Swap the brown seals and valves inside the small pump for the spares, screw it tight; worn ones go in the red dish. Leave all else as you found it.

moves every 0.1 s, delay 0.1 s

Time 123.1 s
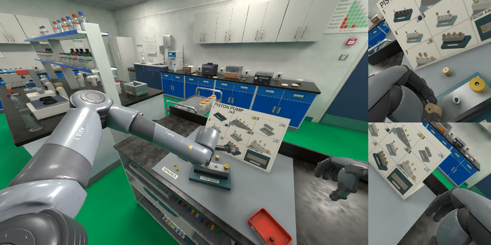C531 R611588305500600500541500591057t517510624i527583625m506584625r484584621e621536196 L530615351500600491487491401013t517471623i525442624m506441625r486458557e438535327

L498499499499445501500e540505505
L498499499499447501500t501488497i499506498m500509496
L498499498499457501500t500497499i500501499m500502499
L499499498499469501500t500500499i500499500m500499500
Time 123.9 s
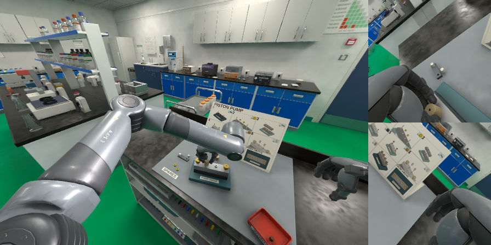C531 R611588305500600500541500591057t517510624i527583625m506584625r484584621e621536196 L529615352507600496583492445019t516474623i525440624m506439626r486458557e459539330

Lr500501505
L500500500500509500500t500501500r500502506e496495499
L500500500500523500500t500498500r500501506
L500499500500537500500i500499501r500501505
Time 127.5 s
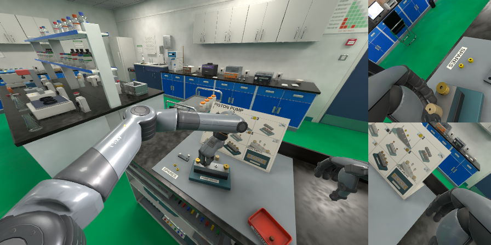C531 R611588305500600500541500591057t517510624i527583625m506584625r484584621e621536196 L528615351507600505582491556015t517472623i525440625m506441625r487460566e467547330

L501499499500468500500t501486496m500507497r500500497e496500501
L501499499500456500500t502485496m500508496r500500497
L501499499500448500500t502483495i499512496m500509496r500500497e480500503
L501499499500445499500t503481494i499513495m500510495r500500497
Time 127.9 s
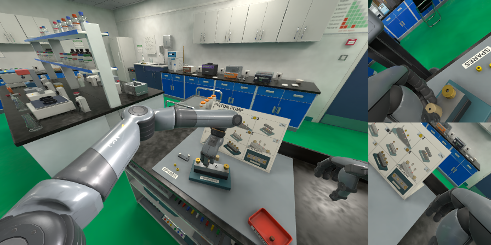C531 R611588305500600500541500591057t517510624i527583625m506584625r484584621e621536196 L528615351504600508551491586014t516471623i525441625m506441625r487460562e464548330

L502498499500444499500e465492501
L502498499500445499500r500499498
L502498500500444499500t503480494r500499498
L502498500499445499500e459486493
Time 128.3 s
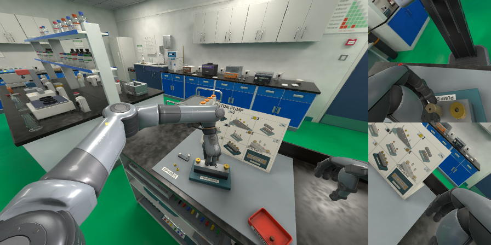C531 R611588305500600500541500591057t517510624i527583625m506584625r484584621e621536196 L529615350496600509471490595013t516471623i525441625m506441624r487459558e450545331

L502498501500444499500
L502498501500445499500r500499499e468476488
L502497501500449498500e478469487
L501497501500457499500
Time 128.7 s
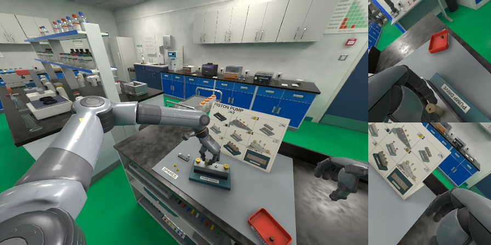C531 R611588305500600500541500591057t517510624i527583625m506584625r484584621e621536196 L529615350491599504410490542013t516471623i525441625m506441624r487458557e435538327

L501497501500464499500
L501497500500466499500
L501498499500467499500e496491495
L501498499500466500500e491509500
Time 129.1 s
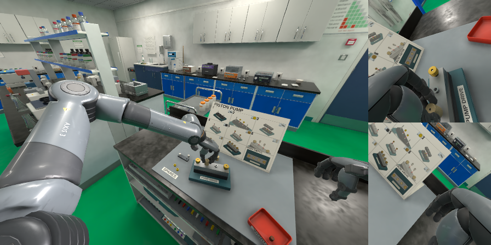C531 R611588305500600500541500591057t517510624i527583625m506584625r484584621e621536196 L529615350490600499402490484013t516471623i525441625m506441624r486458556e431527323

L500498499499465500500
L500499500499459500500
L500499500500452500500
L499499499500446500500
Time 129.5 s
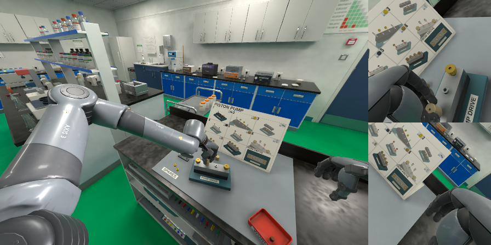C531 R611588305500600500541500591057t517510624i527583625m506584625r484584621e621536196 L530615350493600494425491435013t516471623i525442625m506441624r486458556e430531323

L499499500500444500500
L498499500499444501500e537501509
L498499500499444501500t505480494r500499500
L498499500500444501500e541502505
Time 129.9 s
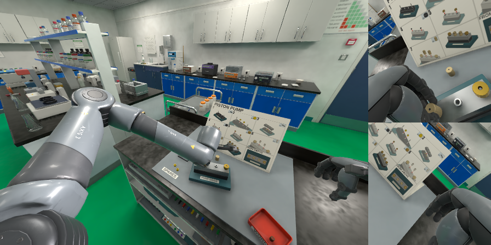C531 R611588305500600500541500591057t517510624i527583625m506584625r484584621e621536196 L530615351499600492485492401013t516470623i525441625m506440624r486458556e441533327

L498499499500444501500t505481494i499511496
L498499499499451501500t502491497i500505498m500504498
L499499499499461501500t499500500i500499500m500499500r500501500
L499499499499475501500t499501500
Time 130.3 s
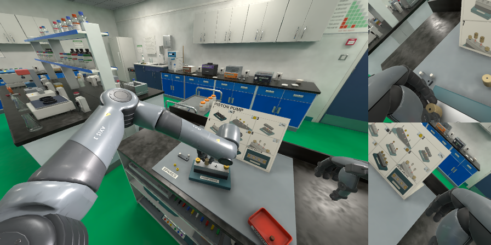C531 R611587305500600500541500591057t517510624i527583625m506584625r484584621e621536196 L529614352506600495568492427014t517471624i525441625m506441624r486457556e456535329

L499500499499489501500t500501500i500498500m500498500e507501500
Lt500501500i500498500m500498500
L500500499499500500500t500503500i500497500m500497500
Lt501504500i501492500m500494500r500501504
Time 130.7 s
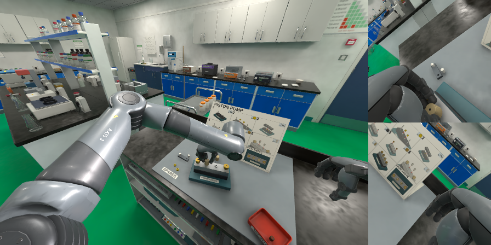C531 R611588305500600500541500591057t517510624i527583625m506584625r484584621e621536196 L529614352507600496583492445019t516473624i525439625m506438625r486458556e460537329

L499500500500502500500t501502500i501493500r500502506
L500500500500515500500t501499500i500496500r500502506
L501500500500529500500r500501506
L500499499500542500500e475491498
